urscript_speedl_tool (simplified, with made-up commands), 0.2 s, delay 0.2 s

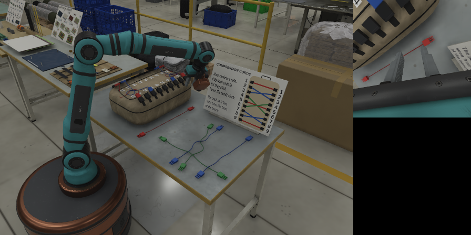R 77 696 1359, -29 92 28, 90 16 41, 34. Camera 884, 0 56 83, 100 0 0

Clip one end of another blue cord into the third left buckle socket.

speedl(in_tool([-0.203, 0.198, 0.009, -0.25, -0.21, 1.03]), a=5)
rq_move(176)
